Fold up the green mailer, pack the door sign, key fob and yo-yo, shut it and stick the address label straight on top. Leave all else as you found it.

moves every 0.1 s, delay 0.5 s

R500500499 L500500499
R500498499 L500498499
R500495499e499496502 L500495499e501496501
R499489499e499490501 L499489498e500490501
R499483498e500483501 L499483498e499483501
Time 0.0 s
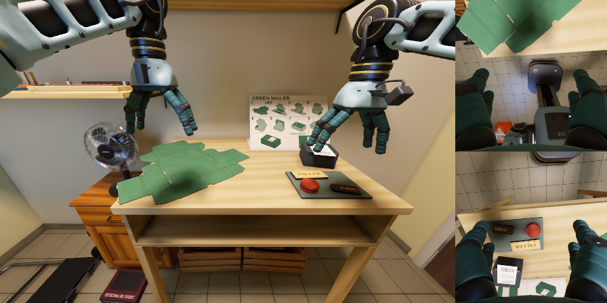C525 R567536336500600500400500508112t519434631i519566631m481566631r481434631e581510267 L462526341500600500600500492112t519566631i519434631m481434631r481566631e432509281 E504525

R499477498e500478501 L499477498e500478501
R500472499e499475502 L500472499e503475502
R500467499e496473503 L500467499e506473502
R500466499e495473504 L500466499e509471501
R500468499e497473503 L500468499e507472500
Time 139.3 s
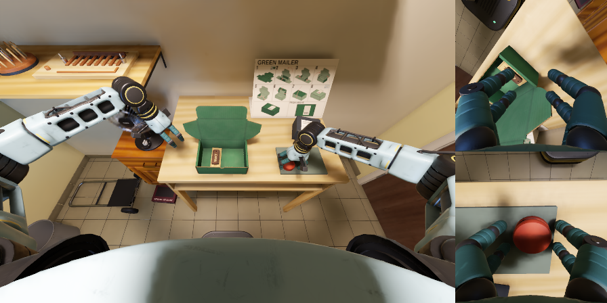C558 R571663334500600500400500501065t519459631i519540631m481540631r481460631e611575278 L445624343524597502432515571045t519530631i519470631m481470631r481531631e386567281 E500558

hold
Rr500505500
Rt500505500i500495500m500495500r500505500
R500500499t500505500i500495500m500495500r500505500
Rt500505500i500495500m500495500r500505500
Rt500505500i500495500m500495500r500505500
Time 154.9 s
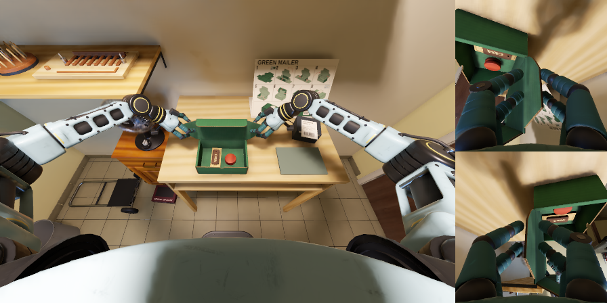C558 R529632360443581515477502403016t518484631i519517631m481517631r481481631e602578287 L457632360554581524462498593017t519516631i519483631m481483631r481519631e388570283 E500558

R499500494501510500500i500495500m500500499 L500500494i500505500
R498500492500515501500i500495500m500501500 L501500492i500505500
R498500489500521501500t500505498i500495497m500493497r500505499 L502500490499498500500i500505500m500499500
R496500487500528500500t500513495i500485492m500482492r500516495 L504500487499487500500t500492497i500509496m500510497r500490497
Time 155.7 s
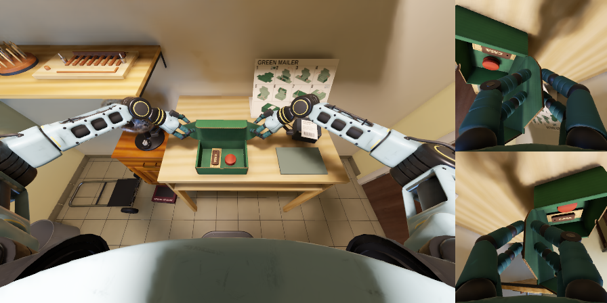C558 R529632358447581525460502408004t518486631i519506631m481512631r481479631e605577284 L457632358553580526459497591008t519518632i519494631m481486630r481518631e387569281 E500558

R487499491501546502500e478519513 L515498489501452498500t500484493
R487499494501545502500 L516498493501453498500m500521488
R486499495501544502500 L516498495501454498500i500517488e528519525
R485499496501544502500 L516498496501455498500
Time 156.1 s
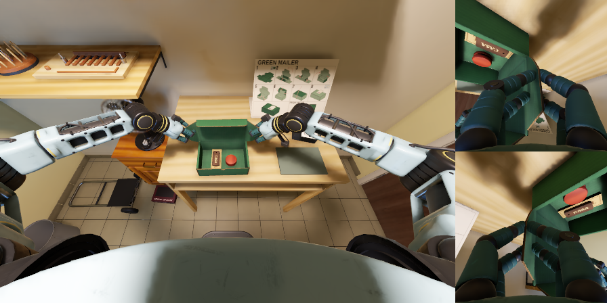C558 R527632354462581544426502433000t518488630i519501628m481507630r481492627e607578282 L459633354540581543429498571000t519513630i519500628m481492629r481507627e385568278 E500558

R485499496501543501500 L515498496502456499500
R486499497501540501500 L514498497502459499500
R488499497502536501500 L513499497502463499500
R491501495505527502500 L510500495505472498500
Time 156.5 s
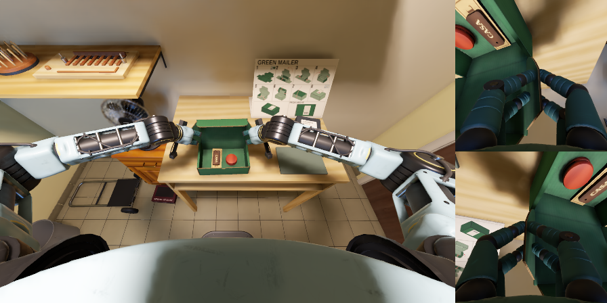C558 R523632351487581557403502476000t518488630i519501628m481507630r481493627e599584286 L463632351514581557403499526000t519513630i519500628m481492629r481506627e390574283 E500558

R495503492509519502500 L506503492508481498500i500517489m500523487
R498506488514511501500 L502506489514489499500
R500510485519506500500 L500510485519494500500
R501514482525501499500t501518491m500475485r500511494 L498514482524499500500
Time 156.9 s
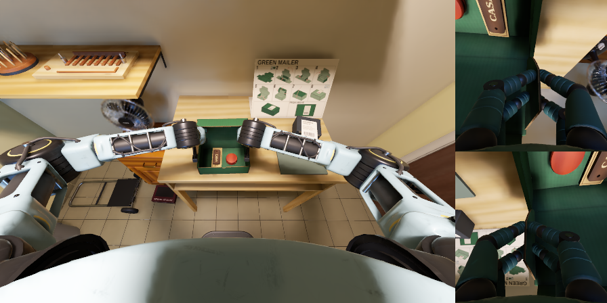C558 R518632350513580558402501521000t518488630i519501628m481507630r481493626e583591292 L468632350488580559402500480000t519513630i519500628m481491629r481506627e403580292 E500558

R503518481528497499500 L497517481528502500500e495515487
R503519481529495499500 L496519482528505501500
R504519483527493498500 L497519483527507502500
R504518485525491496500 L496519485525508504500
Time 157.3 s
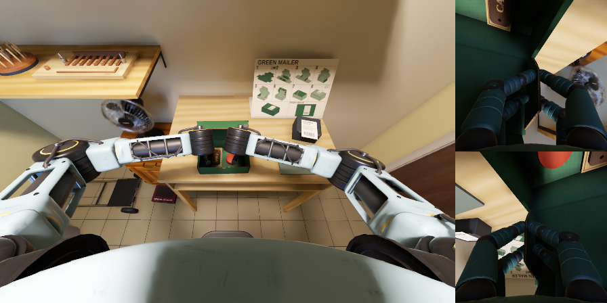C558 R517633348522572566407496536000t518488630i519501628m481508630r481493626e578595291 L470633348479572567407505465000t519513630i519500628m481491629r481505627e408585292 E500558

R504517488522490495500e505506492 L496518487522509505500
R503514491517491495500 L496515490517509505500
R503510494512493496500 L497511493511507504500
L498507496
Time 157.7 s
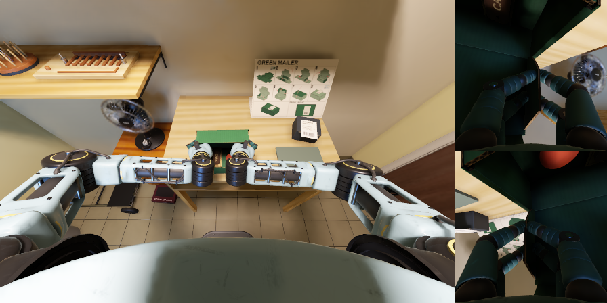C558 R517639343520548585405487529000t518488630i519501628m481507630r481493627e581599287 L469638343481547586405513472000t519513630i519500628m481491629r481505627e407590289 E500558

R502503498 L499504498502502501500
Rt500518491m500477486r500513493 L499502498501501501500
hold
Lt500486493m500523486r500485491
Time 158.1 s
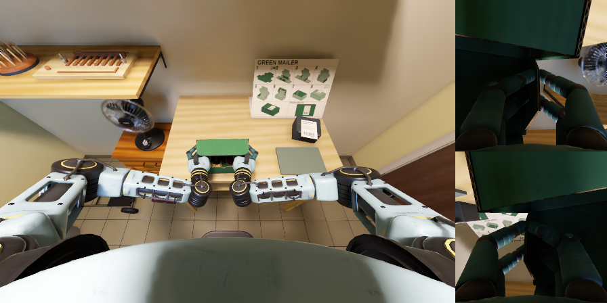C558 R518643340513528595402487517000t519489630i519502628m481506630r481492627e582601285 L468642340488527596402513484000t519513630i519499628m481492629r481506627e407594286 E500558

hold
L499502498499501502500t500493497i500509495m500512494r500492496
L499501497499504505500t500500501i500501500m500500501r500501500
L500501495499507508500t500502500i500498500m500498500r500502500
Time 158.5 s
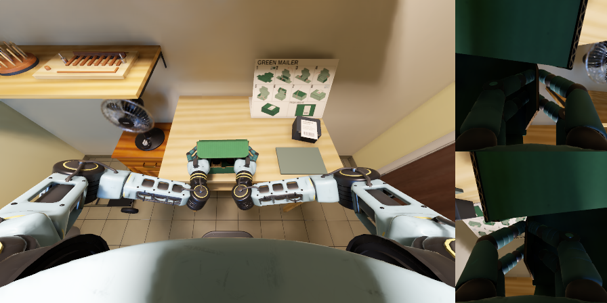C558 R518643340512525596402488515000t518489630i519502628m481506630r481492627e582601284 L468643340489524596402513486000t519512629i519499628m481492629r481506627e407594286 E500558

L500500492500509509500t500504500i500496500m500496500r500504500
L500498485500509510500t500512500i500483500m500487500r500511501e492492501
L499495477500509509500t500519501i500469500m500478501r500525502e490492499
L498493469500510509500t500515501i500472501e487492496
L497492464500510509500t500509501i500482501m500486501r500516502e485492494
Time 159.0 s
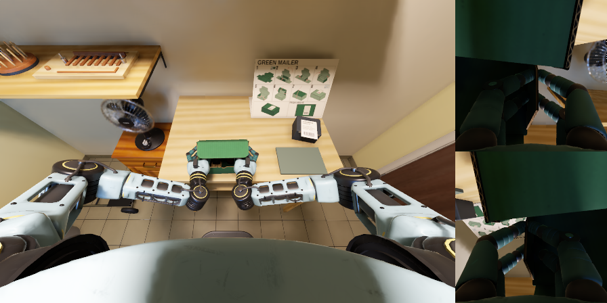C558 R518644340512525596402488515000t518489630i519502628m481506630r481492627e582601284 L468643340492524597401508489000t519513630i519497629m481491630r481508628e406593286 E500558

L486491467499511503500i500494501e472485486
Rm500478487r500514492 L469489477496511491500e450473468
L457486488492509479500t500501500
L455484496487505471500e439454443
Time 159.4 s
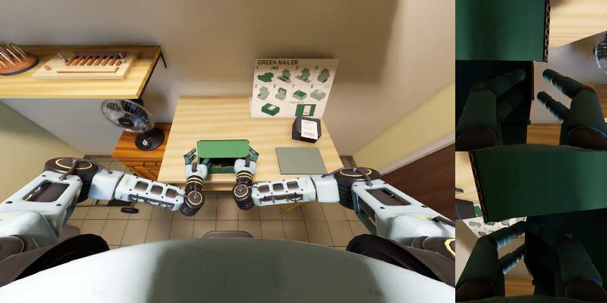C558 R518643340512526596402488515000t518489630i519502628m481506630r481492627e582601284 L468642333499524597400498500040t519529631i519473630m481474631r481526630e403591285 E500558

L464482506481498468500e453456448
L477480516473491468500
L489478525466485469500
L497477530461480469500
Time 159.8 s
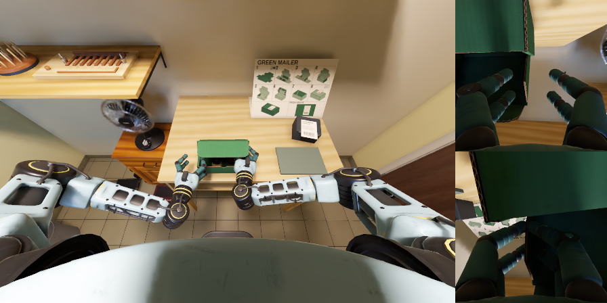C558 R518643340512526596402488515000t518489630i519502628m481506630r481492627e582601284 L461639325513527595401504512049t519532631i519467631m481468631r481533631e389583277 E500558

L502475528459477471500
L504473522458475473500
L510470514459472476500
L519467507459468479500e517478539
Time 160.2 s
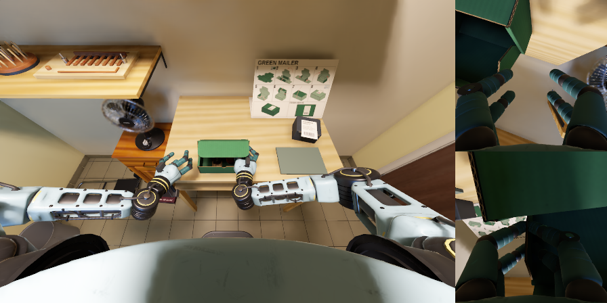C558 R518643340512525596402488515000t518489630i519502628m481505630r481491627e583601285 L451634330519547586408540499050t519533631i519467631m481468631r481533631e377570264 E500558

L532466502459464483500e528479552
L543467499459461487500
L551472497463463492500
L556481495470467497500
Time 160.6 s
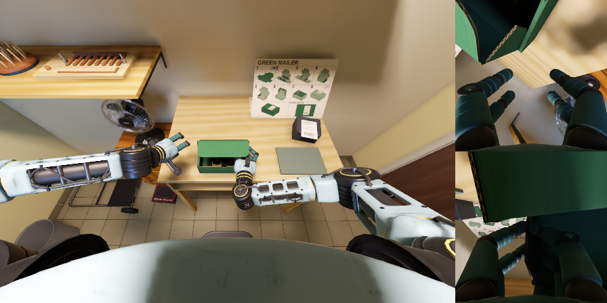C558 R518644340512526596402488515000t518489630i519502628m481505630r481491627e583601284 L451626338517576563431555453050t519533631i519467631m481467631r481533631e378562268 E500558

Rm500479488r500516492 L560493493478473502500
L564506491483477505500e569499547
L561515490488482506500
L551520491492488506500
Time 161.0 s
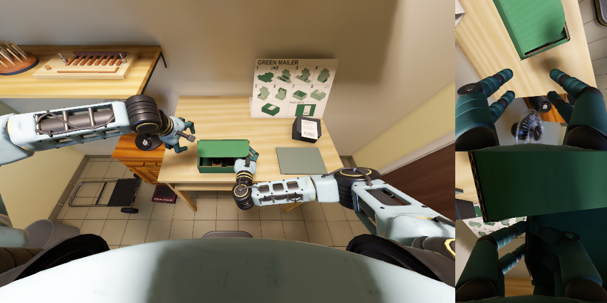C558 R518643340512526596402488515000t518489630i519502628m481505630r481491627e583601284 L463616338513594530469533411050t519533631i519467631m481467631r481533631e389556286 E500558

L537522493495493504500
L523521495
L513519497500498500500
L506516499
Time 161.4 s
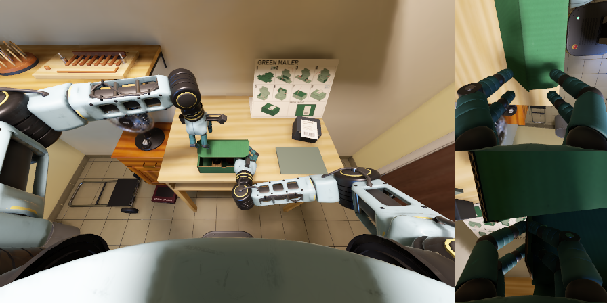C558 R518643340512526596402488515000t518489630i519502628m481506630r481492627e582601284 L482616336504599510496510401050t519533631i519467631m481467631r481533631e410555301 E500558

L503512500
hold
hold
hold
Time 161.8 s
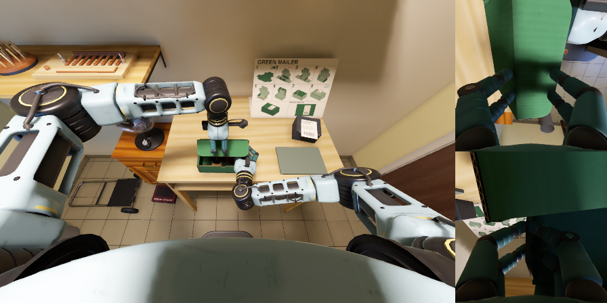C558 R518643340512526596402488515000t518489630i519502628m481506630r481492627e582601284 L492623334499600506503506400050t519533631i519467631m481467631r481533631e421558306 E500558

hold
R503498498500497497500t500509496i500489494m500489494r500508496 Lm500503500
R505498498500494493500t500501500i500499500m500499500r500499500
R507498496500491491500t500498500i500502500m500502500r500498500
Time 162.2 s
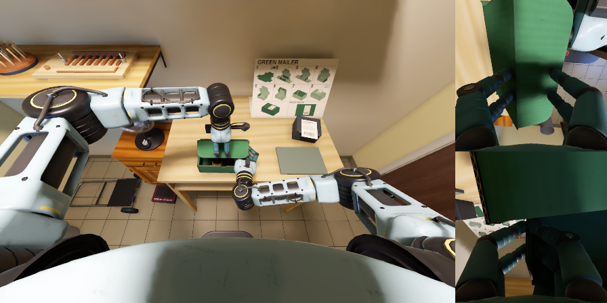C558 R518643340512525596402488515000t519489630i519502629m481505630r481492627e582601284 L493625335500600507503507400051t518533631i519466631m481465631r481533631e422560306 E500558

R507497493500491491500t500496500i500504500m500504500r500496500 Lm500504500
R505495483500490491500t500489500i500517501m500516500r500488502 L500502498500501500500t500499500
R504493474500491492500t500486501i500523501m500521500r500484503e515491498 L499501499
R503492465500490491500t500491501i500522501m500522499r500488503 Lm500504500
R506491463500491493500i500511501m500512500
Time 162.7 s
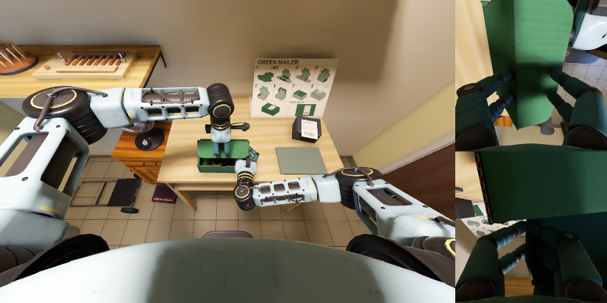C558 R519643340509525597401493511000t519488630i519503629m481506630r481490627e585599284 L493625335500600507503507400051t518534631i519466631m481465631r481533631e422560306 E500558

R518491470499495502500m500502500 L499502499
R533491480499500513500i500499500 L499503499501501500500
R551492488499507527500i500499500m500496500e545477473 L500507498502503500500
R564494492499512536500t500499500m500497500e549472465 L501511499502505500500t500499500
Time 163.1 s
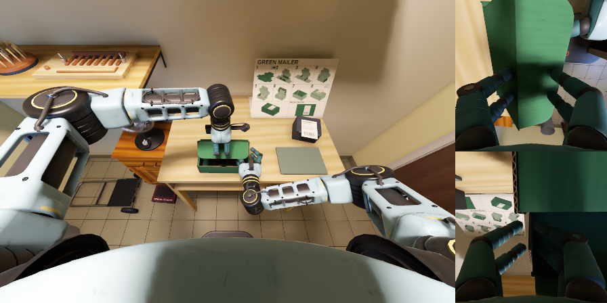C558 R520642334501524597400502500027t519476631i519519630m481521631r481479629e590596283 L493626335500600507502507400051t518533631i519467631m481467631r481533631e422560306 E500558

R567496495499516539500e546471463 L501514500
R565498498498518539500e538472465 L500515502m500501500
R561499502498520538500 L499515501503501500500
R559500505497522538500 L499515501505500500500
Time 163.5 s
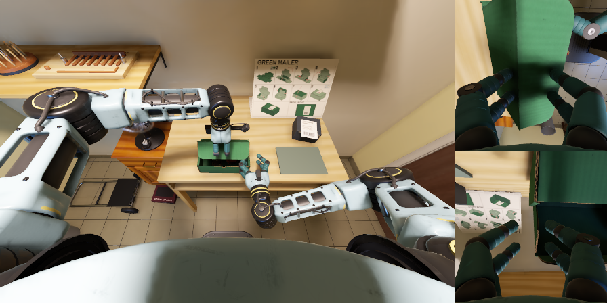C558 R527639325495525597400498495035t519475631i519526631m481528631r481475631e601592278 L493626335500600507502507400050t518533631i519467631m481468631r481533631e422560306 E500558

R557501509497524538500 L498515500507500500500
R556501512497525538500 L498514499507500499500
R554501515497525537500 L499514499506500499500m500500501
R551501517498525536500 L498514500505500499500t501498500r500498500
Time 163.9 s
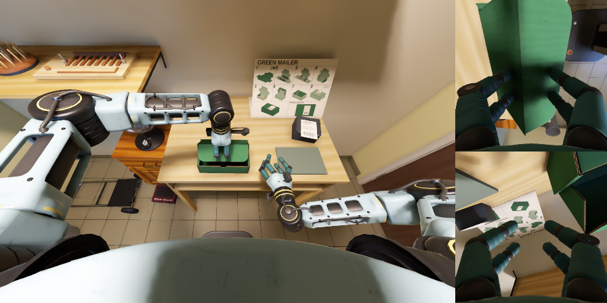C558 R548638324500526596411456512036t519474631i519526631m481525631r481475631e614583266 L493631335500600509498509400050t518533631i519467631m481468631r481534631e422562306 E500558

R547502519499523534500 L498514500505500500500
R543503521500521531500 L498513500505500500500
R538503523502517527500 L499512498506500500500m500501500
R533504524504514524500 L499512496506500500500
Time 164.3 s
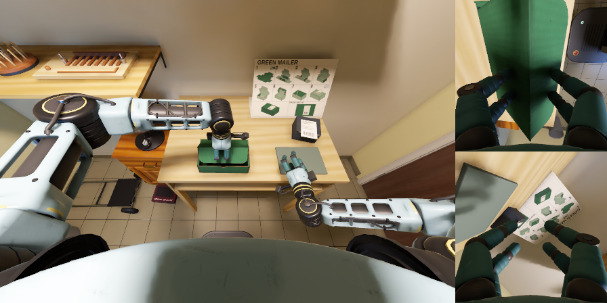C558 R568639327513533594444425534036t519474631i519526631m481525631r481475631e620575258 L493635336500599516498516401051t518534631i519467631m481468631r481534631e421564306 E500558

R526506525506509518500 L498512495506500500500t499497500r500497500
R520509527509506513500 L498511493505500499500r500496500
R516516531513503505500e490518521 L498511494500500499500
R512521534516501499500 L498510496494500500500i500500501e502503500
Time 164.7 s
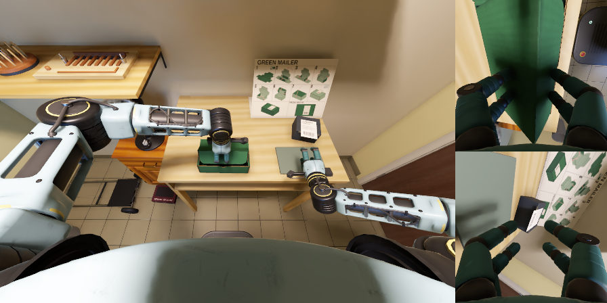C558 R584640334522541588486412545036t519474631i519526631m481525631r481475631e623569254 L493639336500598522498522402051t519534631i519467631m481467632r481534631e421565306 E500558

R507520531516500496500 L498507497487500501500e505501501
R503516524513499495500 L499503498483500501500m500502499e508500502
R500509513 L499501498486500500500i500501500
Lt500501500r500501500
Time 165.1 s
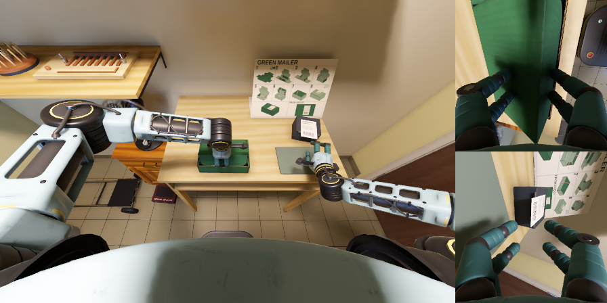C558 R593642343523539589509408538036t519474631i519526631m481525631r481475631e622571256 L493642334500596528498528404051t519533631i519466631m481466632r481533631e421567305 E500558

R498501500501500499500 Lt500502500
Li500502500
R499499499
Lm500502500r500501500
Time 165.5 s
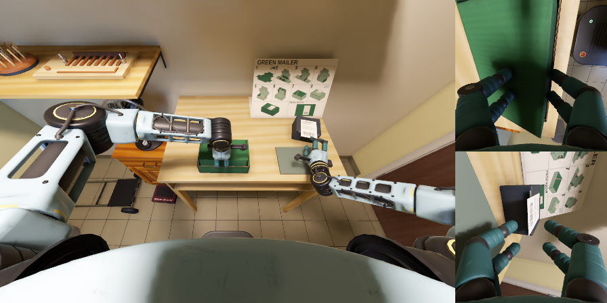C558 R596648353525523594506403522036t519474631i519526631m481525631r481475631e617579264 L493644333500599516498516401049t518531631i519466631m481467631r481531631e422567305 E500558

Li500503500
hold
R498498499
Li500504500m500502501
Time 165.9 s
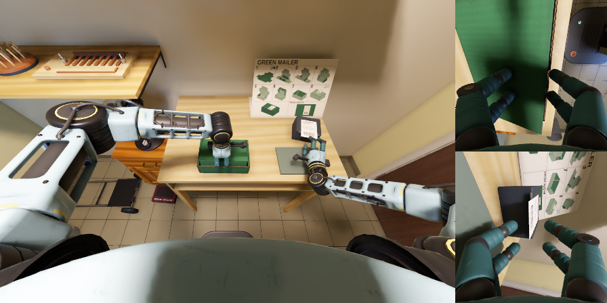C558 R596649353525521595505402521036t519474631i519526631m481525631r481475631e616580264 L493644333500599511498511401051t518533631i519466631m481467631r481532631e423567305 E500558

hold
R498499499
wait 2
R502501510t500505500i500495500m500496500r500504500 L499503499493500500500i500503499
R505504521 L500505499487499500500
R506505528m500496500 L501507500484499500500
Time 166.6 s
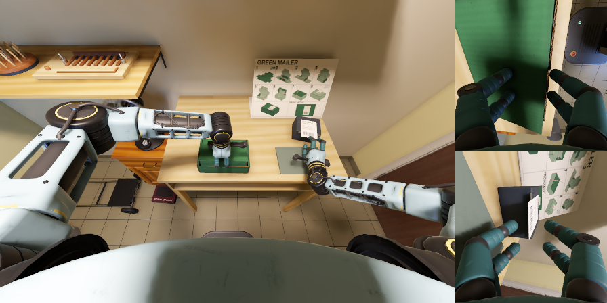C558 R596649353525521595505402521036t519474631i519526631m481525631r481475631e616580264 L493644333500599511498511401050t518533631i519467631m481467631r481533631e423567305 E500558

R507505527t500505500i500496500m500496500r500504500 L501507500485499500500
R505504522t500505500i500496500m500496500r500504500 L500507499488500500500i500499500m500501499
R504503517t500505500i500496500m500496500 L500507498490500500500i500498500
R503501510t500505500i500496500m500496500r500504500 L499507497493500499500
